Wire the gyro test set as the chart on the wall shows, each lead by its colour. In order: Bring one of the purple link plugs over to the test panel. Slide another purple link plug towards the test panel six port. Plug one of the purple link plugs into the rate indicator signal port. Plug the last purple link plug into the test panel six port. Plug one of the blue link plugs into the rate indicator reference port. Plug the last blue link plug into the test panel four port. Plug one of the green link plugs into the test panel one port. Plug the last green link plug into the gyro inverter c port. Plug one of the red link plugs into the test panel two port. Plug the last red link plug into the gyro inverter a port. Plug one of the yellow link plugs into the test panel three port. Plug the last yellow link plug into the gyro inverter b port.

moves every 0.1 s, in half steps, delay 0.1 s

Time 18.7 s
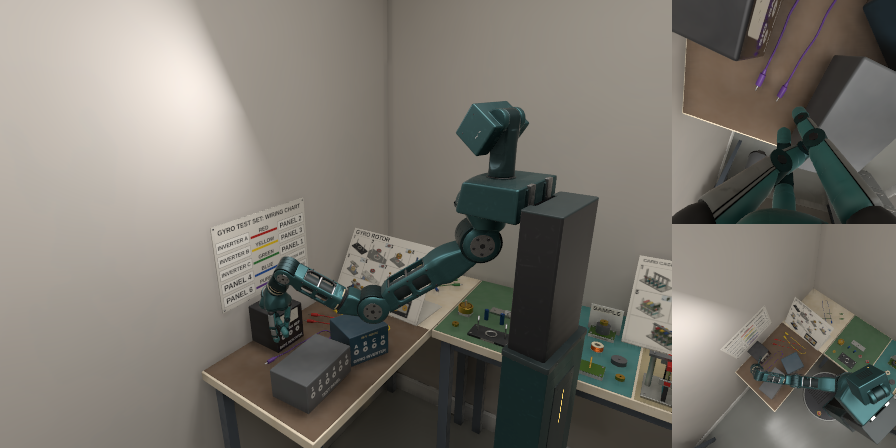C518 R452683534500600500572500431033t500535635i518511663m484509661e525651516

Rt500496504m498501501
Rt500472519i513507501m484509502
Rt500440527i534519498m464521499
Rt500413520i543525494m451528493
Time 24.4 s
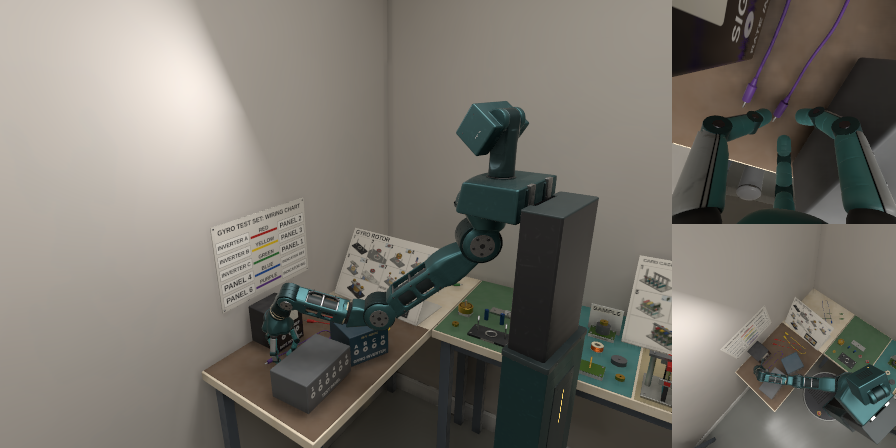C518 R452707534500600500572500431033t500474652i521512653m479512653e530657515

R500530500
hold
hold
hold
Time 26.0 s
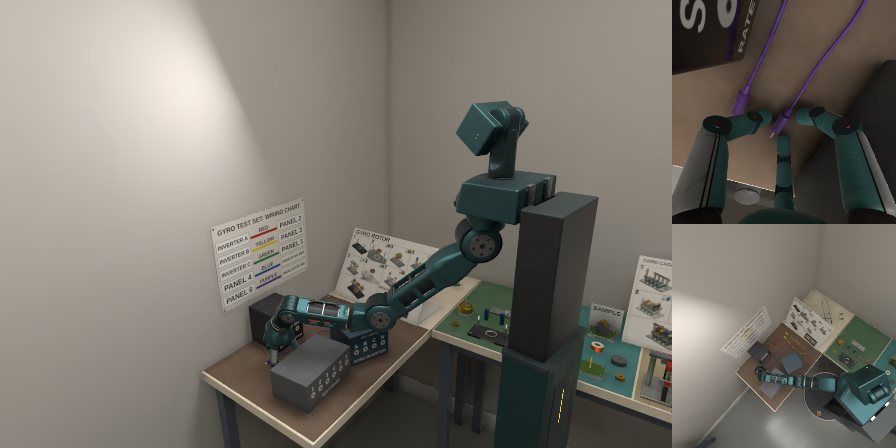C518 R452714534500600500573500431034t500474652i522513652m478513652e530658515

hold
hold
R501498503502500501500
R503496504t500501500i499499500m501499500
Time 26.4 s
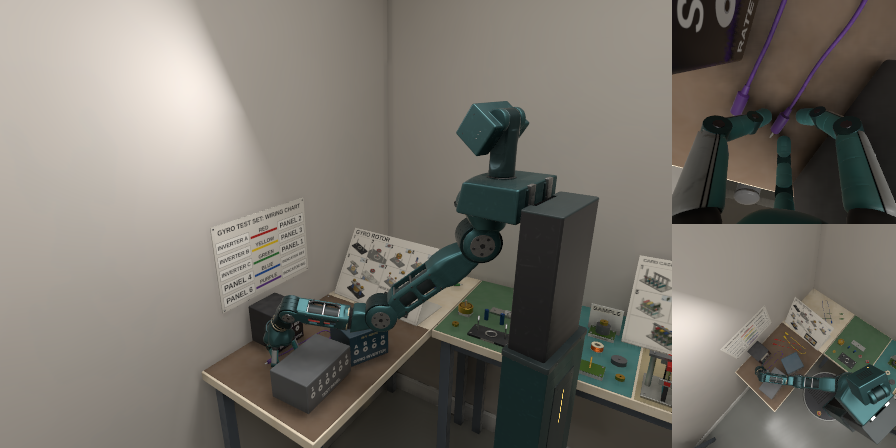C518 R452714535500600500573500431035t500474652i522513652m478513652e530658515

R501498503t500504499i495497498m506497498
R500502500t500510496i488493494m513493494
R500504500t500501500i498499500m502499500
R500504500t500506498i492495497m508495497
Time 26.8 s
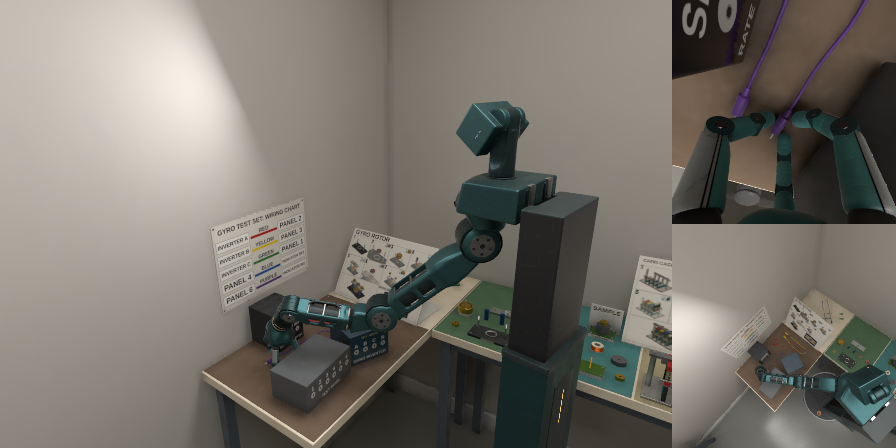C518 R452714535500600500573501431018t500481650i514508649m486508649e531658515

Rt500496503i506503504m494504504
R500500500t500497502
Ri503502503m497502503
Rt500497501i497499501m503498501
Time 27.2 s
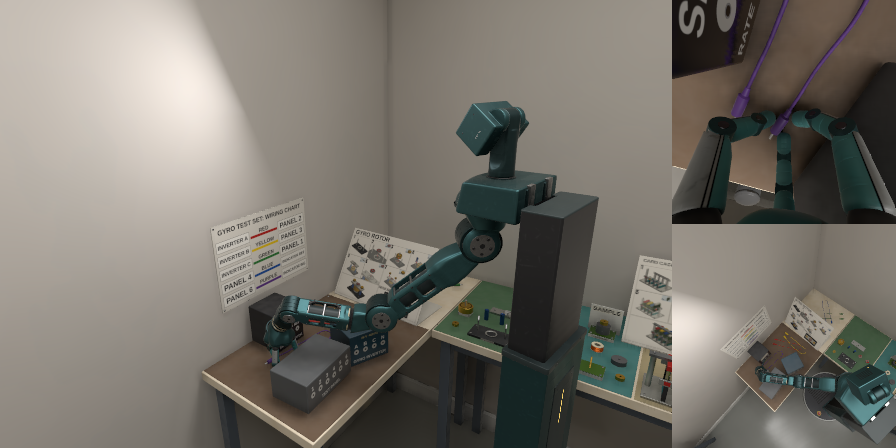C518 R452714535499600501573501431025t500478652i518510652m482510652e531658515

R500506500
Ri496497500m505497500
Rt500501500i498499500m502499500
Rt500514494i485491491m515491491
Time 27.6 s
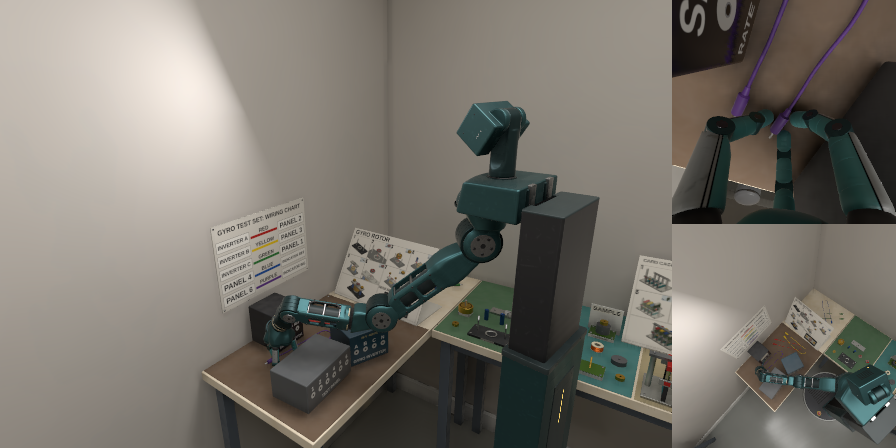C518 R452714535499600500573501431019t500477653i514508652m487508652e531658515

Rt500527486i471483478m529483478
Rt500533479i464479466m536479466
Rt500530481i471483473m530483472
hold
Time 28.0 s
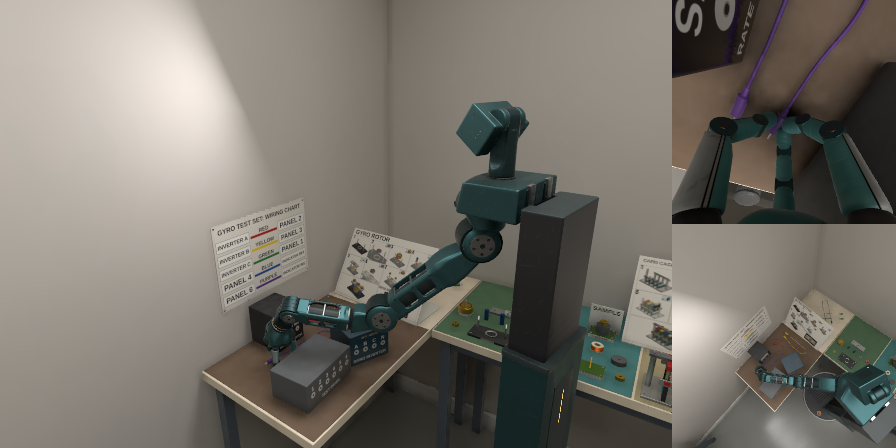C518 R452714535499600501573501431004t500482650i506503648m495503648e531658515

Rt500530481
hold
R500502500
R500498500
R500492500
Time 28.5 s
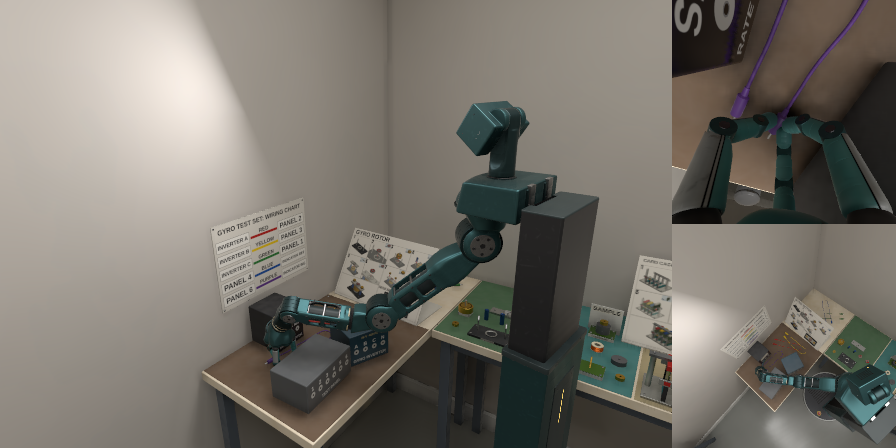C518 R452714535500600500573501431004t500482650i506503648m495503648e531658515

R500482500
R502474501
R500478500
R500486500
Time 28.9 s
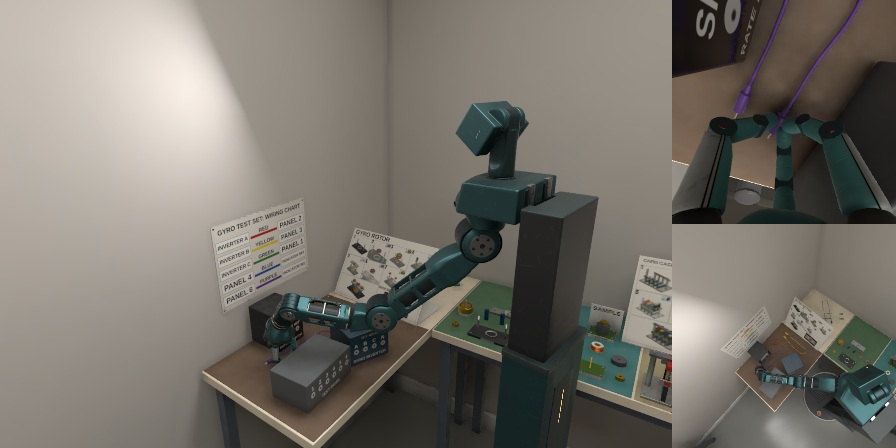C518 R452710535500600500573501431000t500493645i505503647m495503648e531658515

Rt500519488i471483472m529483471
hold
Rt500492507i503502505m497502505
hold
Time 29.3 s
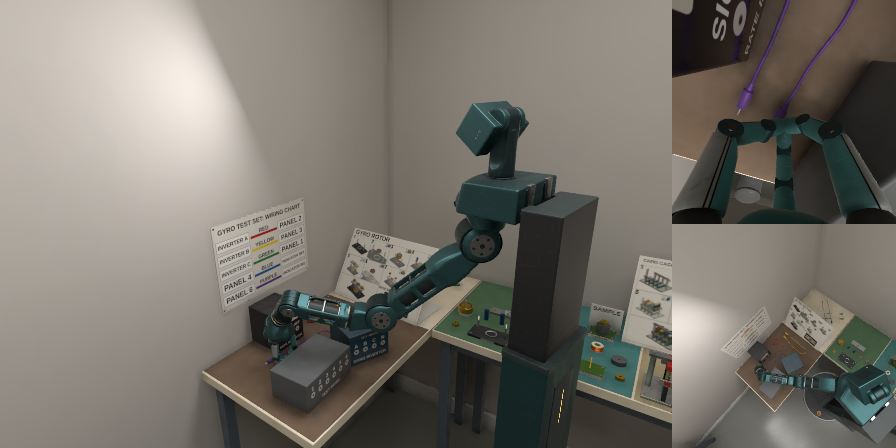C518 R452709535500600500573501431000t500493646i505503648m495503648e531658515

Rt500495505i502501504m499501504
Rt500501502i498499501m503498501
Rt500504500i496498500
Rt500498500i505503500m495503499
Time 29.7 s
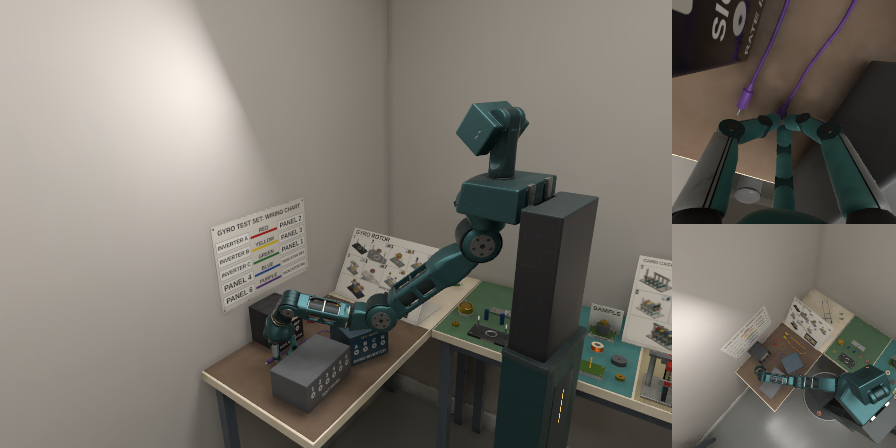C518 R452709535500600500573501431002t500489653i507504653m493504654e531658515

Rt500491500i510506499m489506499
Rt500490500i511506499m489506499
Rm492505500
hold
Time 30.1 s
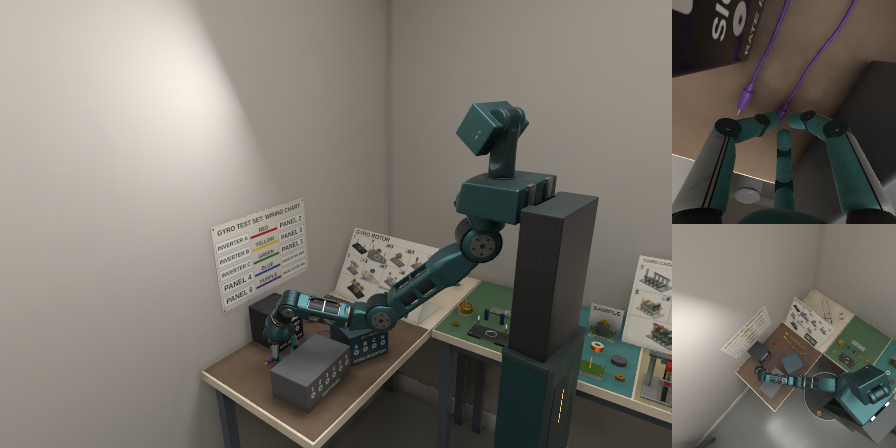C518 R452709535500600500573501431021t500480652i516509652m484509652e531658515

hold
hold
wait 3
R497502501t500496500i503502500m497502500
R494506503498498499500m496502500
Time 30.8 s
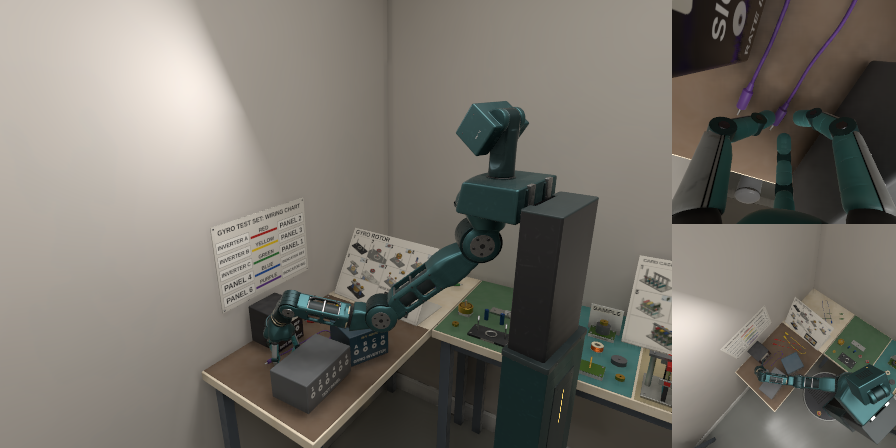C518 R452709535500600500573501431027t500478652i519511652m481511652e530658515

R494510503
R499514502500500500500
R500514500
R501512498t500501500m501500500
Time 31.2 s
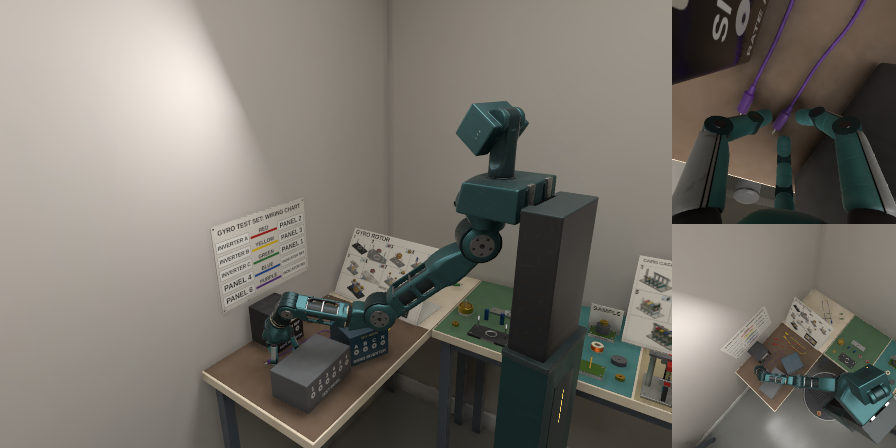C518 R451712535500600500573500432033t500475652i521512652m478513652e530657516

R500508500
R500506500t500502500i499499500m502499500
R500506500t500504498i495497498m505497498
R500504500t500501500i499499500m501499500
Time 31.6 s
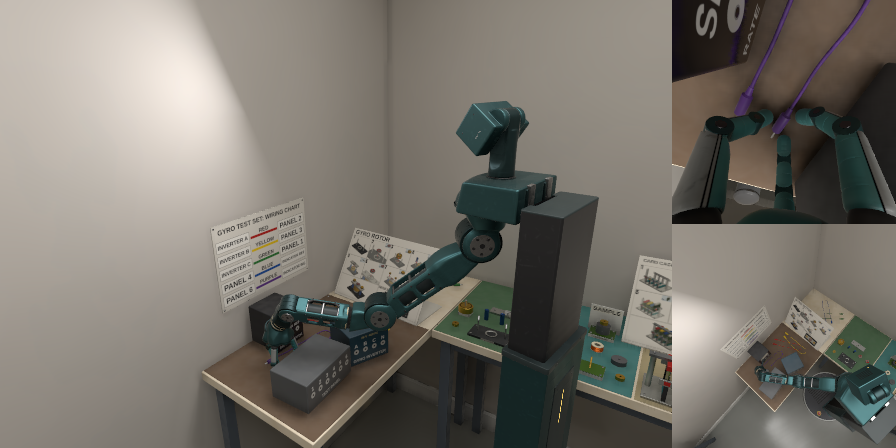C518 R451714535500600500573500432027t500478651i519511651m481511652e530657515

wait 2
R500502500t500501501i499500501m501499501
Rt500504500i494496500m503498500
Rt500505500i492495500m504498500
Rt500505500i496497500m504497500
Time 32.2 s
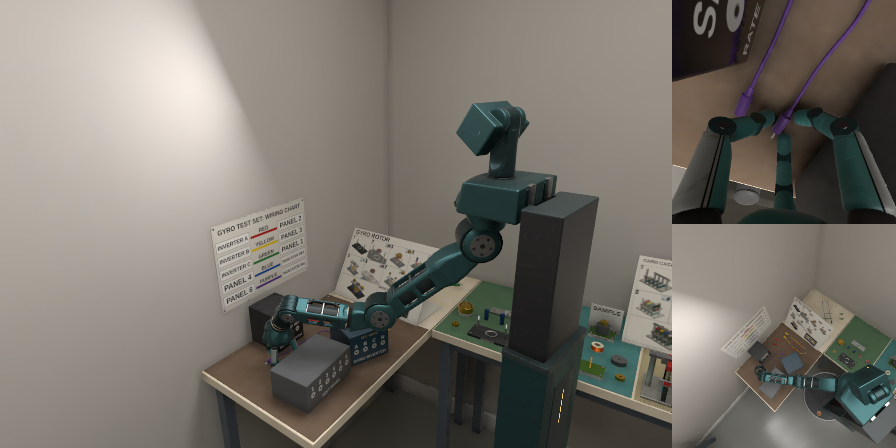C518 R451714535500600500573500432021t500481652i516509652m483510652e530657515

R500504500t500505500i496498500m504498500
Rt500499500i501500500m504498500
Rt500503498i495497498m504498498
Rt500509496i488493494m510494494
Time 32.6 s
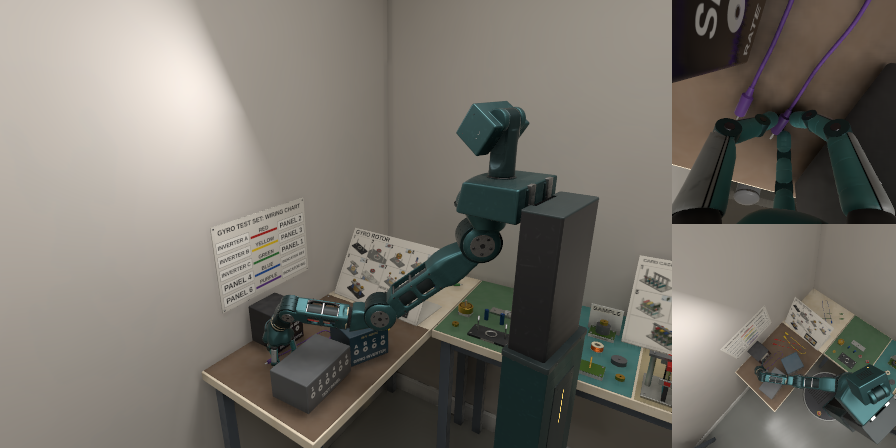C518 R451714535500600500573500432018t500482653i514508653m485508653e530657515

Rt500515493i482489489m516491490
Rt500516492i483490489
Ri485491490m513493492
hold
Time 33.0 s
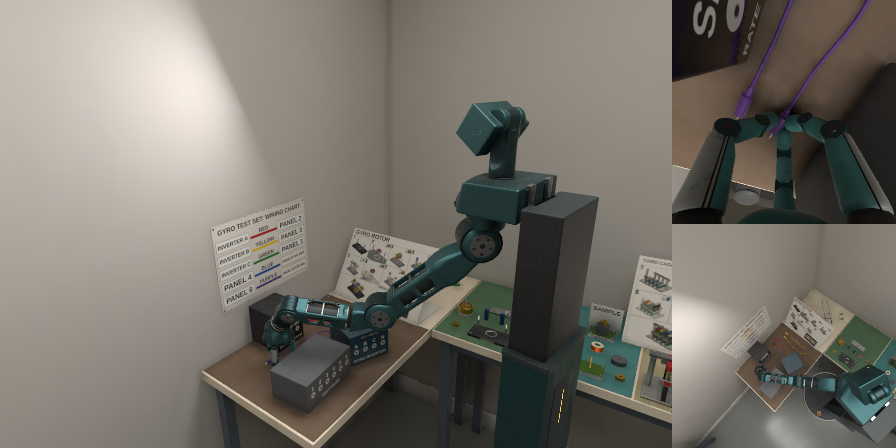C518 R451714535500600500573500432007t500483652i508505650m492505649e530657515

hold
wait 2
R500498500
R500492500
R500482500
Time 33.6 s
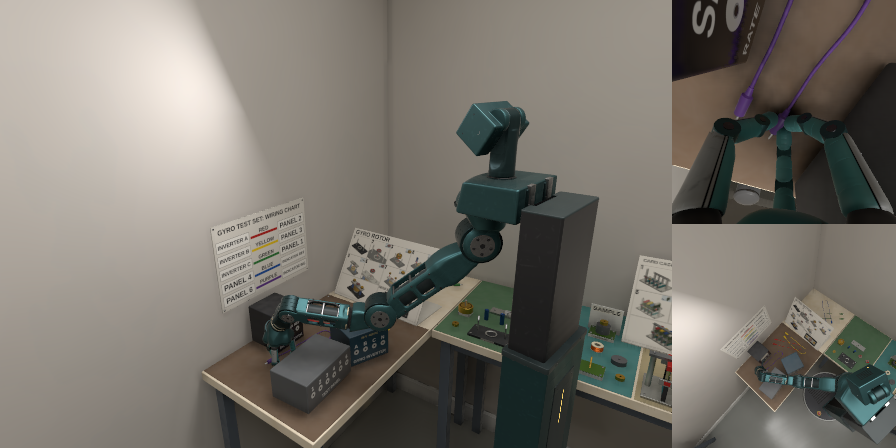C518 R451713535500600500573500432007t500483652i508504649m492505649e530657515

R500476500
R502480501
R500486500
hold
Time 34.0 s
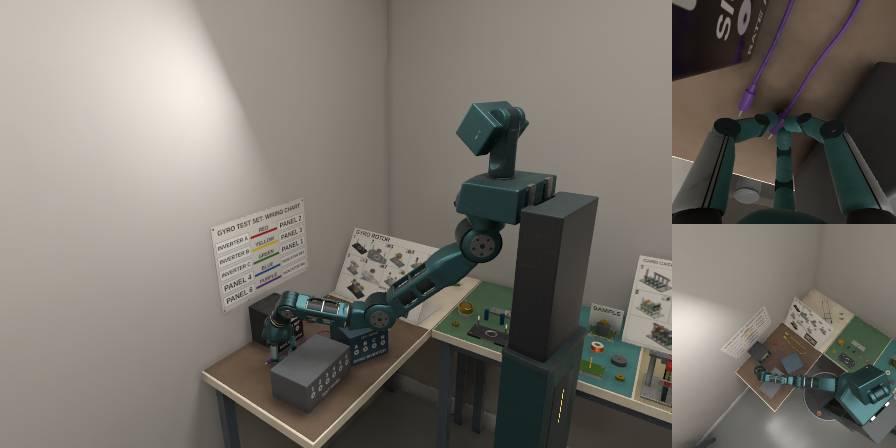C518 R451709535500600500573500432007t500483652i508504649m492505649e530657515

hold
hold
R500492500502500501500
R499482502503500504500
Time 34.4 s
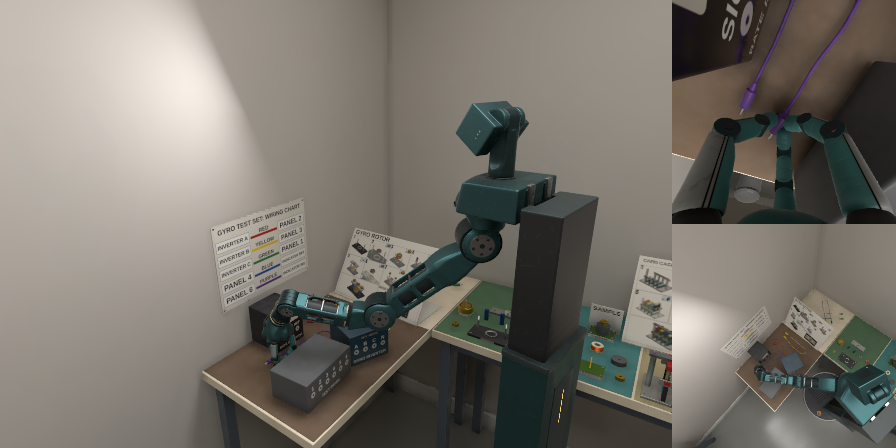C518 R451708535499600501573501432007t500483652i508504649m492505649e530657515

R499472502503502506500
R497464501505504507500
R495454502506504510500
R495444502506504510500
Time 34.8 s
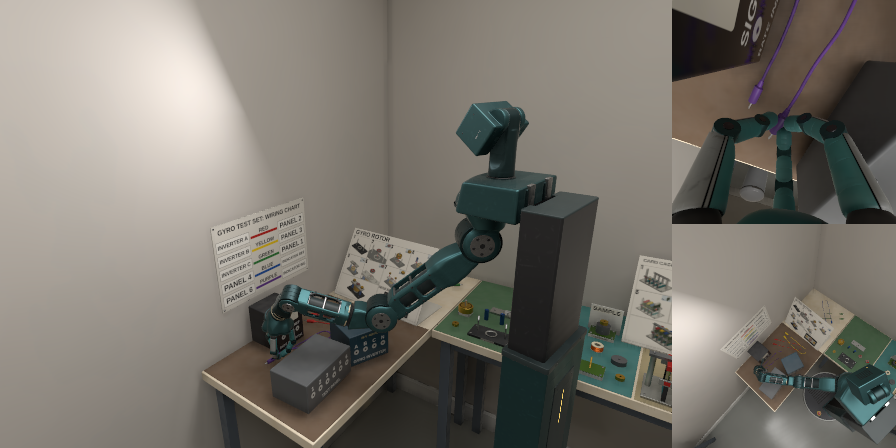C518 R450699536493600504571508430007t500483652i508504649m492505649e531658514

R494432503507506513500
R494420503507508516500
R494408503507510516500
R496400503506510517500
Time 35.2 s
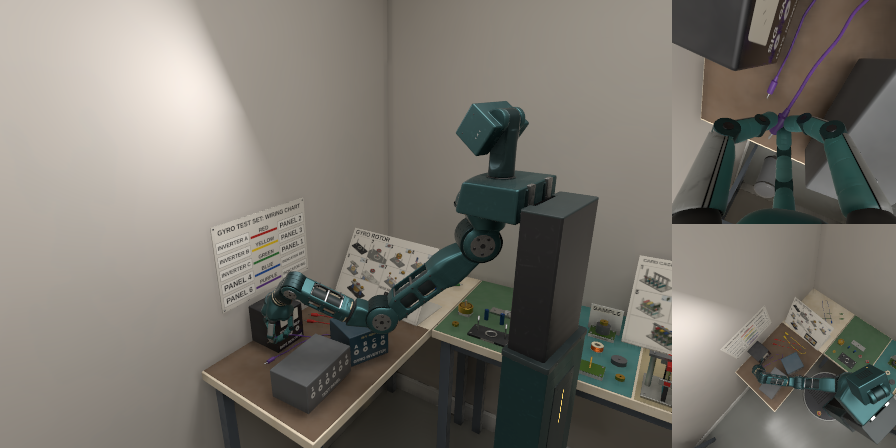C518 R448681536482598510565520426007t500483652i508504649m492505649e530658513

R499392502507512520500
R501384503506514522500
R499380502504516523500
R497380501500516521500
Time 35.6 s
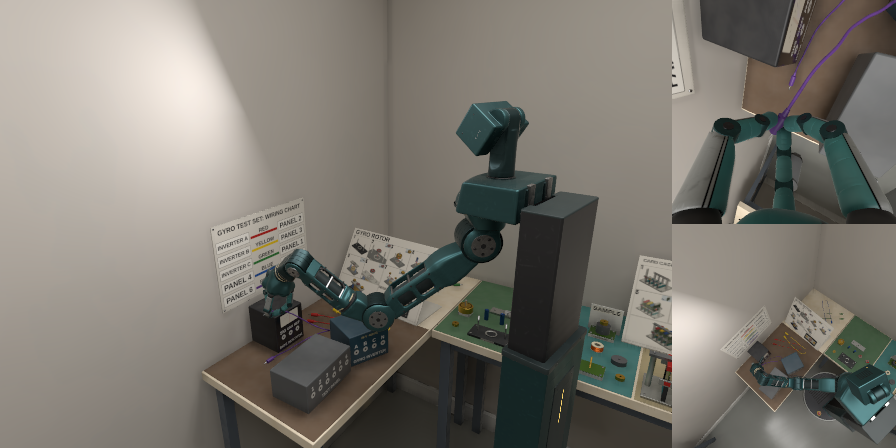C518 R448660537469594516554531422007t500483652i508504649m492505649e526653511

R495378502500514521500
R494380503498512520500
R492380502498512517500
R490380501498512517500
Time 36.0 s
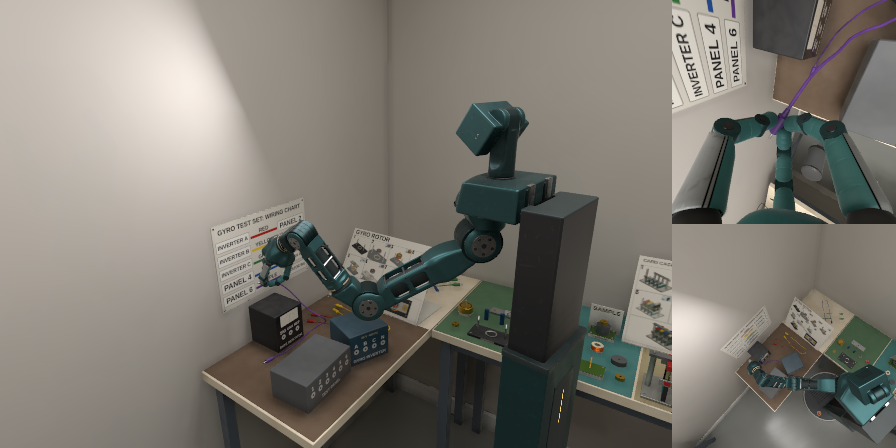C518 R446631538456588519540538416007t500483652i508504649m492505649e519642511

R490378501498510517500
R492378502498508517500
R496378503498508517500
R499380502497506519500
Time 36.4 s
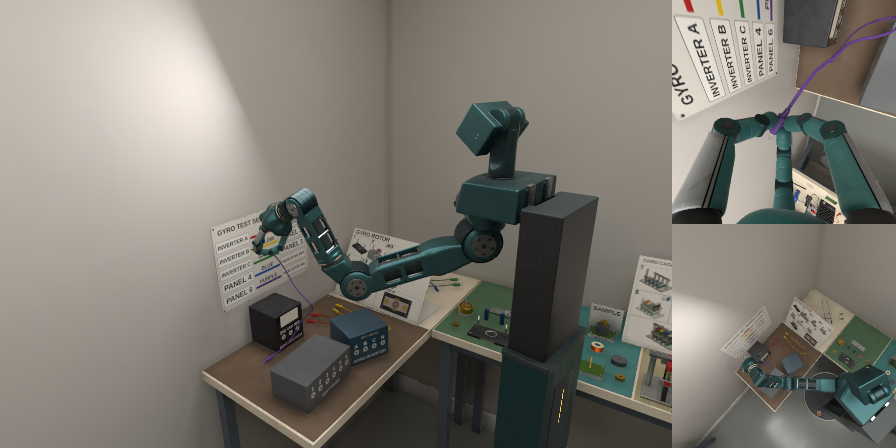C518 R444605538447582520530540413007t500483652i508504649m492505649e512625510

R503378499497504521500
R508382498498502524500
R515382494499500527500
R517384494500500530500
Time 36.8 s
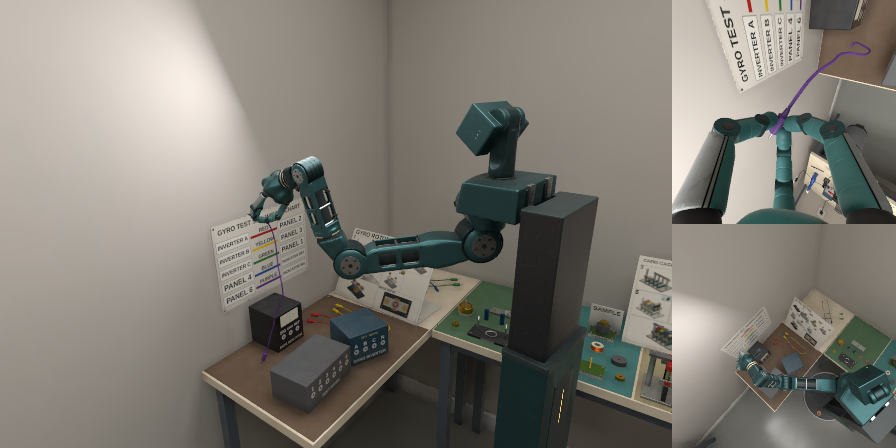C518 R446582537435573520522543412007t500483652i508504649m492505649e509610510

R524388490498498533500
R534392489499498536500
R544398486498500538500
R553404483497500539500
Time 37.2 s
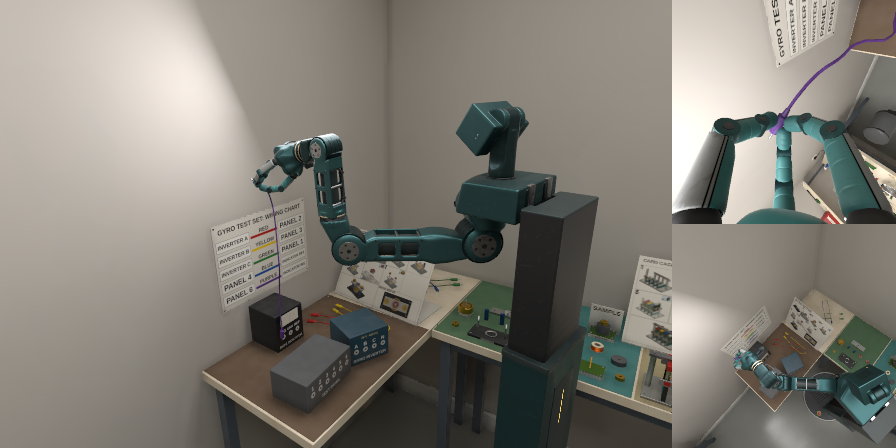C518 R453556534416552518509546412007t500483652i508504649m492505649e509601509

R558416482495500538500
R560428483495500538500
R558442486494500536500
R555452487493500533500
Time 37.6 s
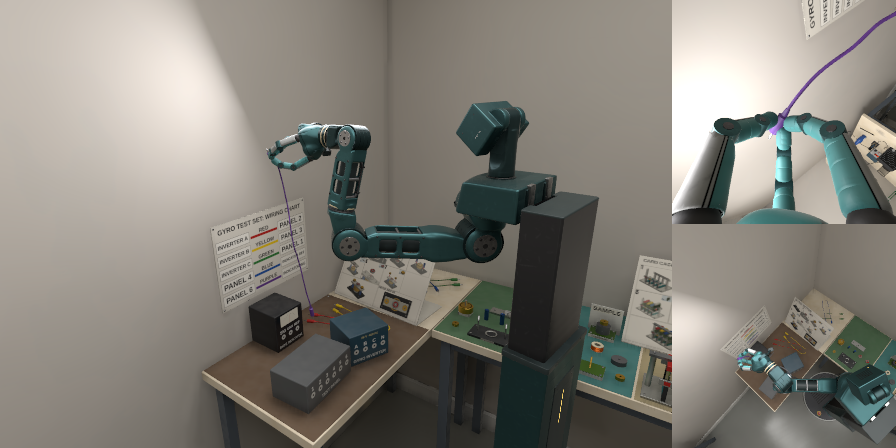C518 R464542531406530517498544410007t500483652i508504649m492505649e509598505

R551462489492500527500
R548472492492500523500
R542480494492500518500
R535486494491500516500
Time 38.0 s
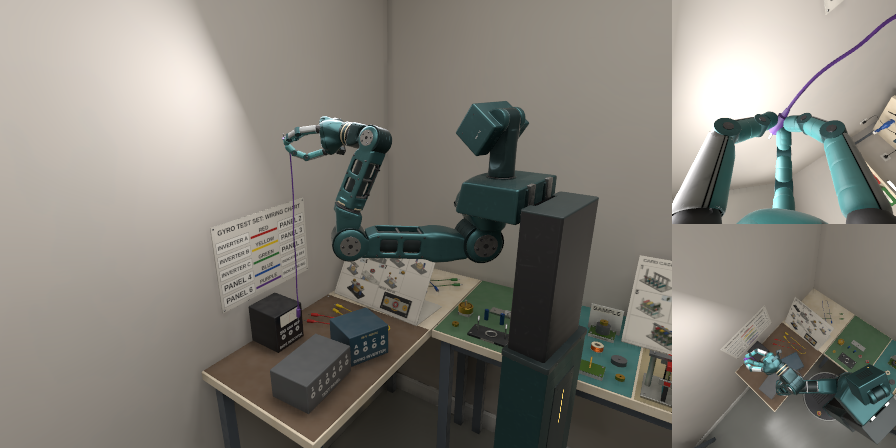C518 R474535529402514515491538408007t500483652i508504649m492505649e509597503

R525492496492500511500
R518494496493500508500
R510496499
hold
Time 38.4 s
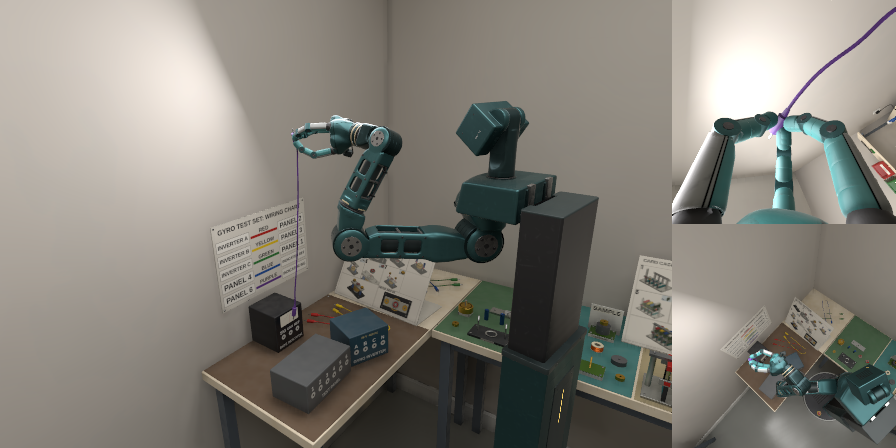C518 R478533528401508515489533406007t500483652i508504649m492505649e509596501

hold
hold
hold
hold
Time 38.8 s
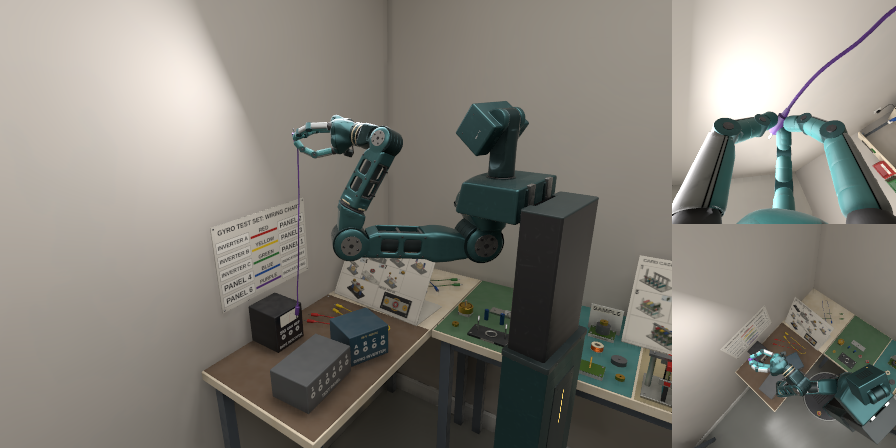C518 R478533528401508515489533406007t500483652i508504649m492505649e509596501

hold
hold
hold
hold
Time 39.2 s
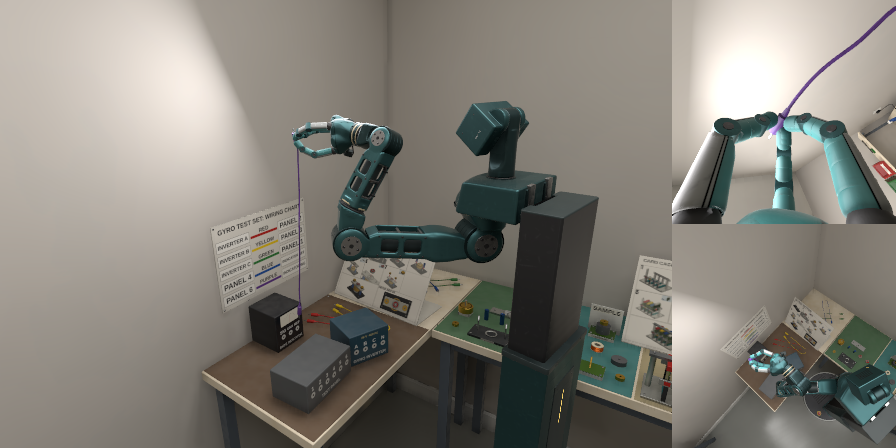C518 R478533528401508515489533406007t500483652i508504649m492505649e509596501

hold
hold
hold
hold
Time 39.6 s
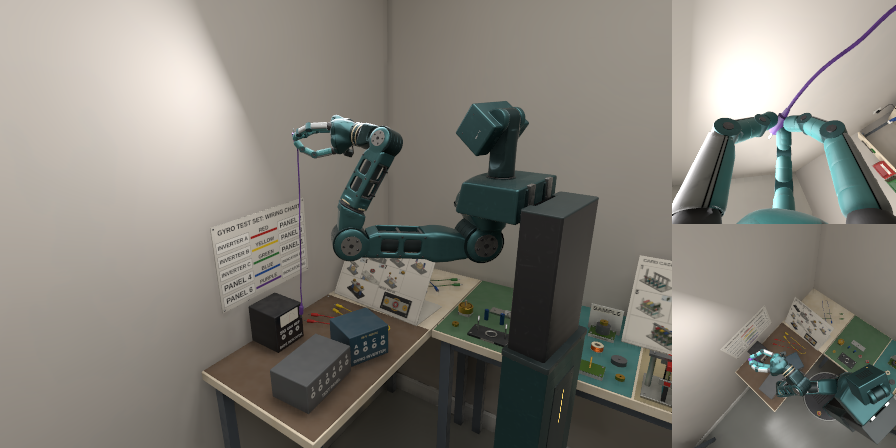C518 R478533528401508515489533406007t500483652i508504649m492505649e509596501

hold
hold
hold
hold
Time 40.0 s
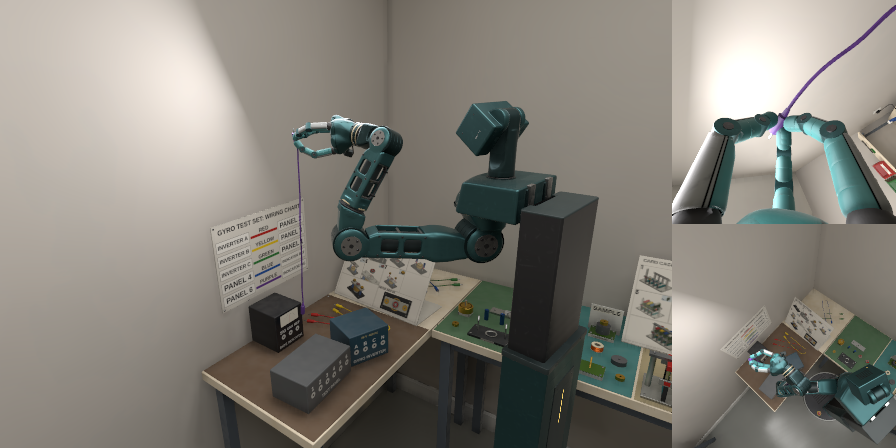C518 R478533528401508515489533406007t500483652i508504649m492505649e509596501

hold
hold
hold
hold
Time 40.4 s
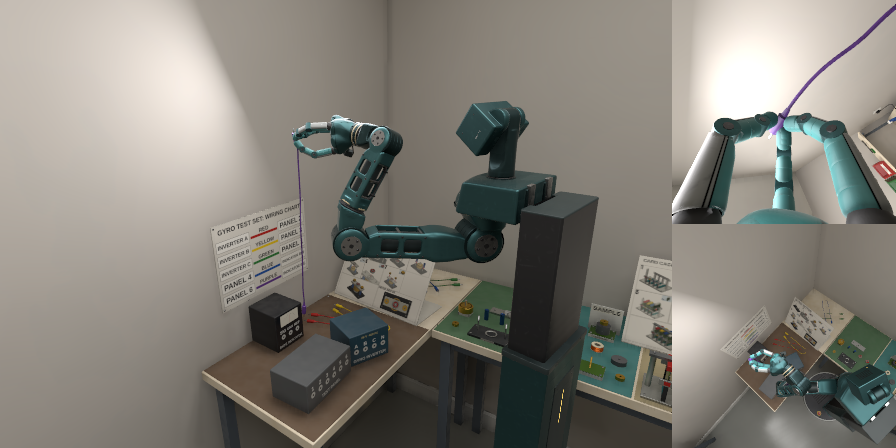C518 R478533528401508515489533406007t500483652i508504649m492505649e509596501

hold
hold
hold
hold
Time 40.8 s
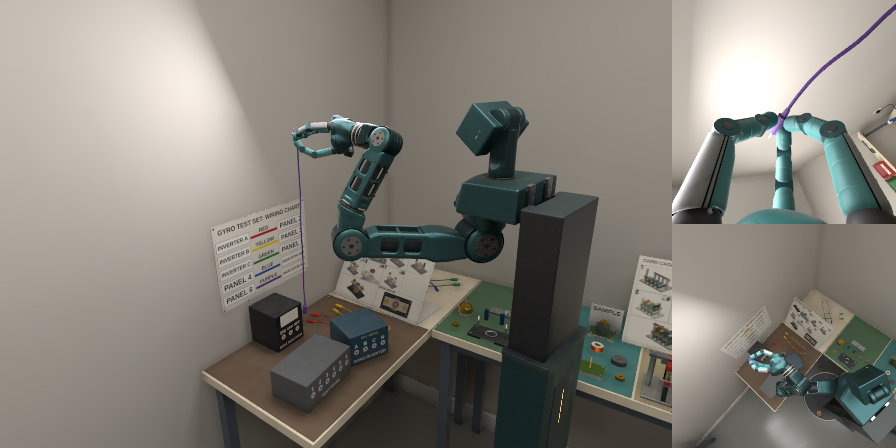C518 R478533528401508515489533406007t500483652i508504649m492505649e509596501

hold
hold
hold
hold
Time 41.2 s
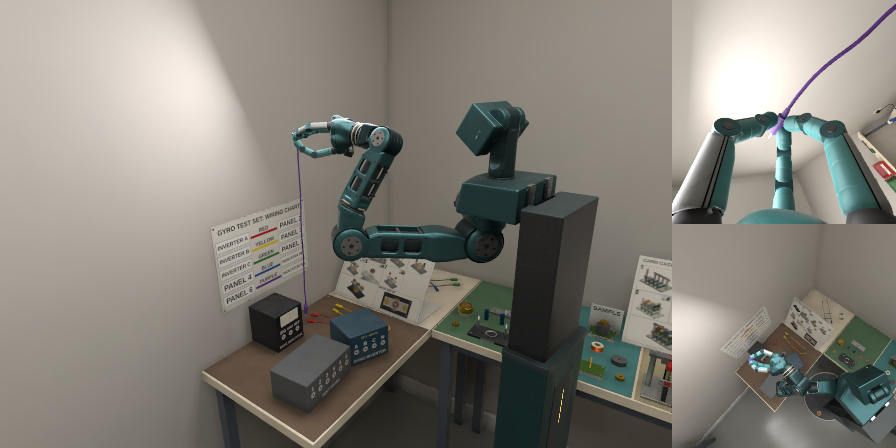C518 R478533528401508515489533406007t500483652i508504649m492505649e509596501

hold
hold
hold
hold
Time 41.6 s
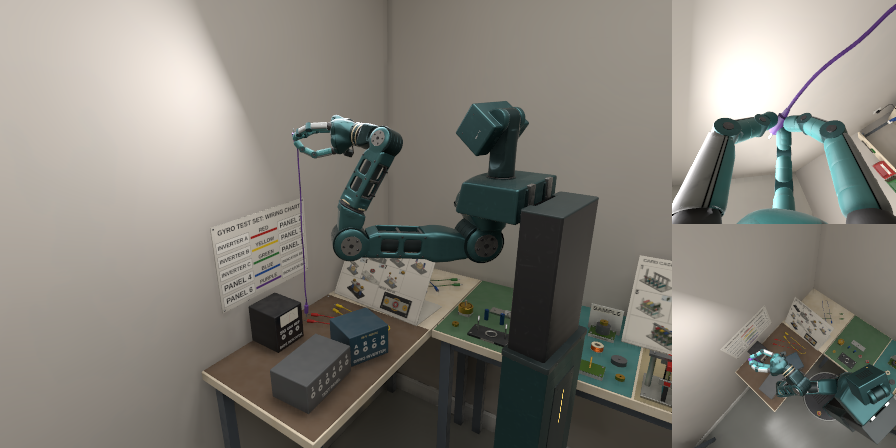C518 R478533528401508515489533406007t500483652i508504649m492505649e509596501

hold
hold
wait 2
R500502500
R500508500501502498500
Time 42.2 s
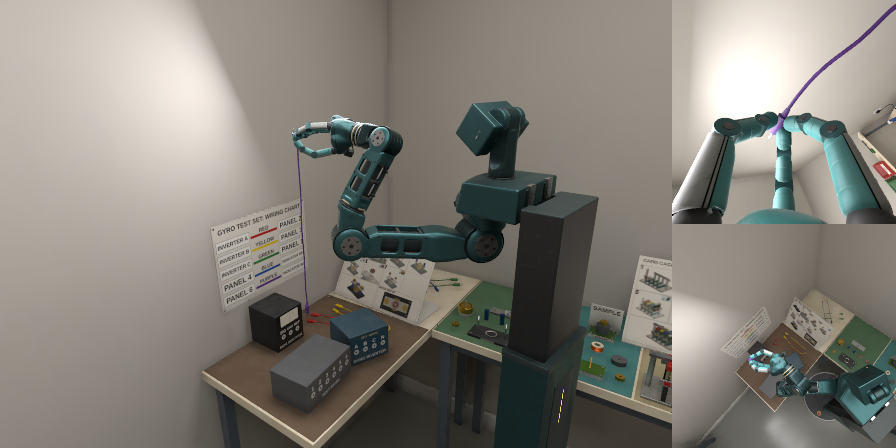C518 R478533528401508515489533406007t500483652i508504649m492505649e509596501

R497516501501504498500
R493526501502506496500
R491534500502508492500
R488542500502510488500
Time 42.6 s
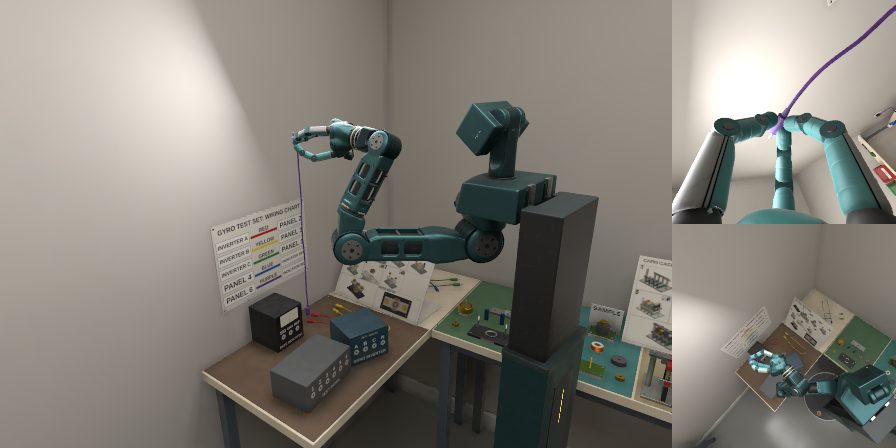C518 R477538529402511518486534407007t500483652i508504649m492505649e509601499

R487548499501512485500
R487556499502516480500
R488562498502518476500
R490566492504520472500
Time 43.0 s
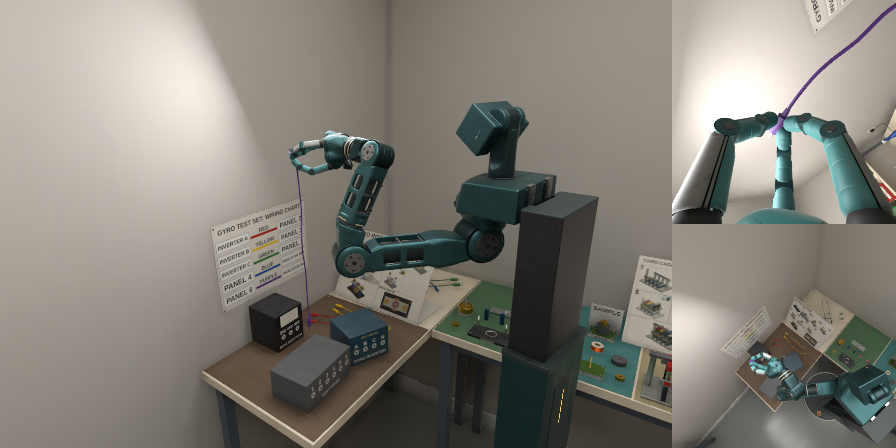C518 R475549529407522528482537409007t500483652i508504649m492505649e510608493

R492568489506524469500
R497572485506526464500
R503576481508528461500
R512574474511528460500
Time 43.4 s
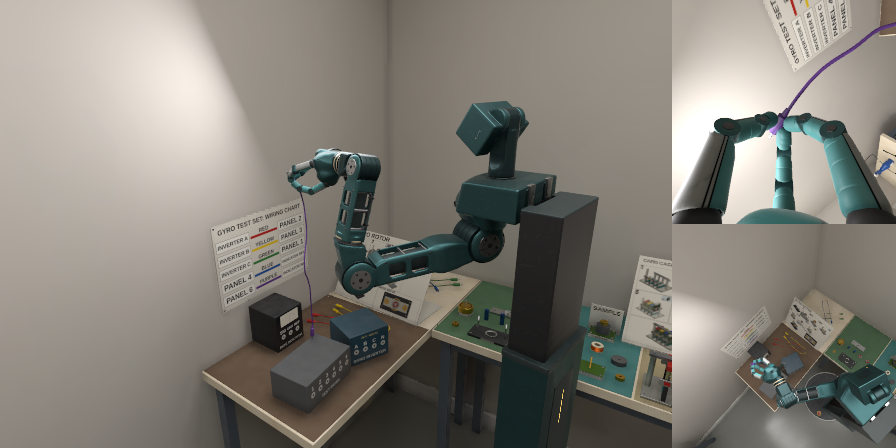C518 R474565527421542544476546414007t500483652i507504649m492504649e513616484

R519568469511526463500
R526564462510524465500
R530562457510522469500
R532564454511520472500
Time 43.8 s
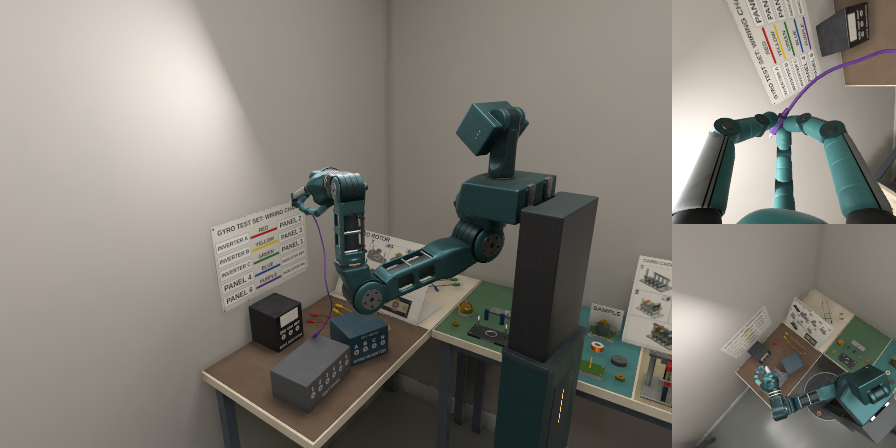C518 R479580520444556561475559423007t500483652i507504649m492504649e519624475

R530566453512516474500
R525570454511510476500
R522576455512506479500
R520584459511502481500
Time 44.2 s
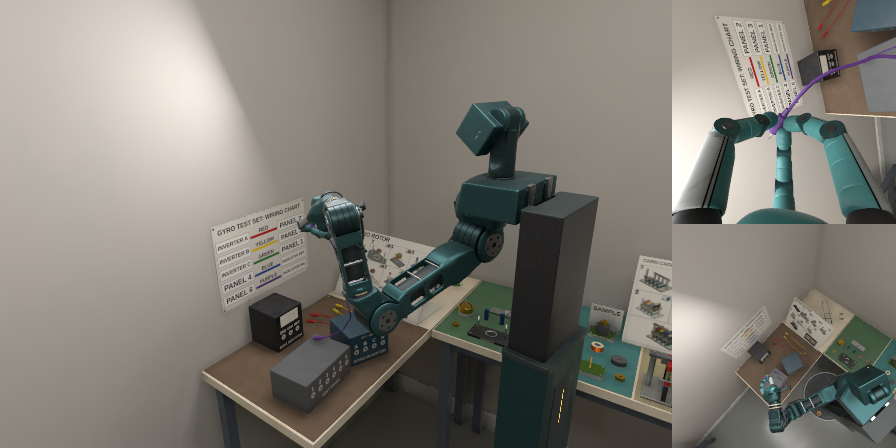C518 R487597509462558572480571432007t500483652i507504649m492504649e527636469

R518590462511498481500
R517596466510492482500
R513600468509488484500
R508604473507486483500
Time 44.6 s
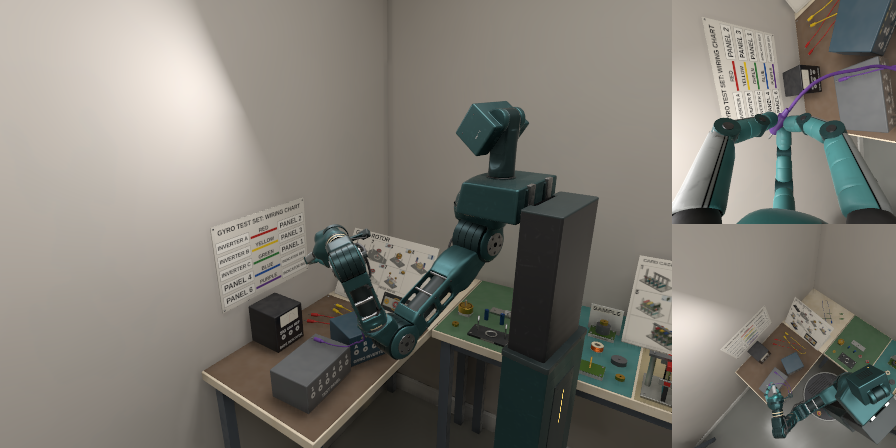C518 R490614503466557575491577437007t500483652i507504649m492504649e538653469

R501604478505486482500
R495604484501484482500
R490602490497484485500
R486598497491486488500
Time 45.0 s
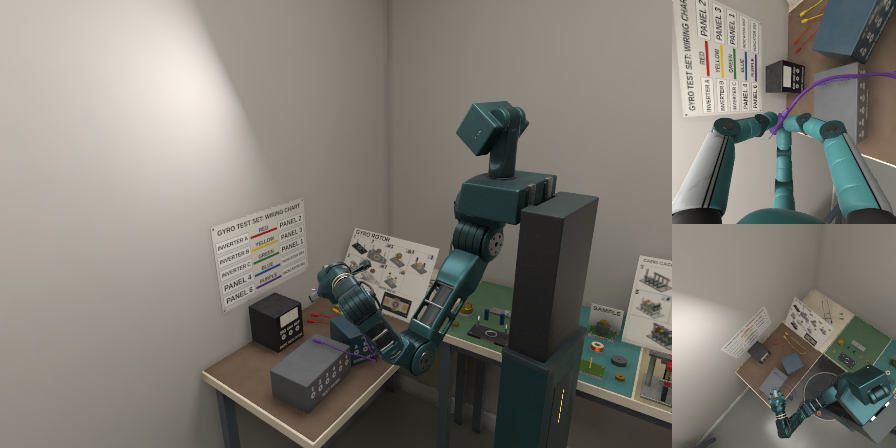C518 R489639498465560572509579439007t500483652i507504649m492504649e549665474

R486596501484488491500
R485590506480490496500
R484582507476492498500
R481574510470496504500
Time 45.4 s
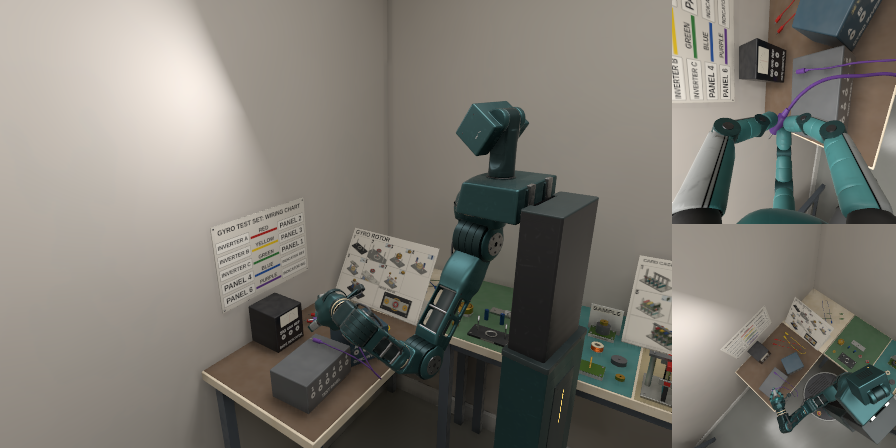C518 R486659499462570561517570430007t500483652i507504649m492504649e554671480

R479566514466500509500
R478558515460506510500
R473550515459508512500
R468544517457512515500
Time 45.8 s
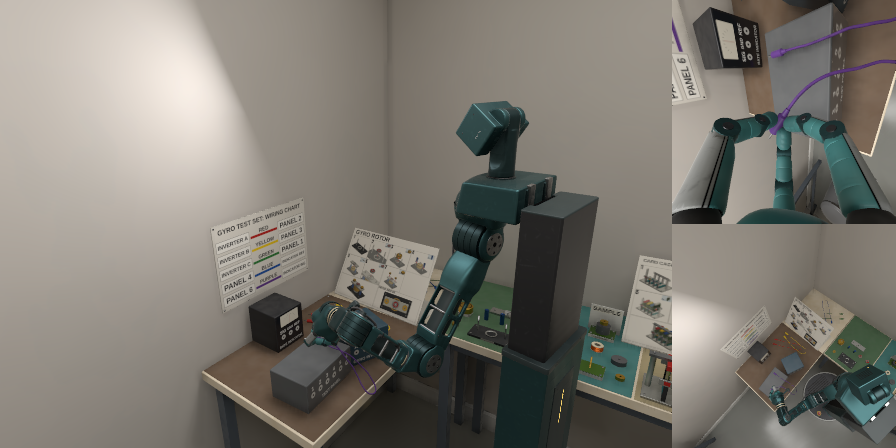C518 R481672501458581541510549413007t500483652i507504649m492504649e553674486

R465538517459514516500
R468530517464514516500
R471526516467514514500
R474524513470514513500
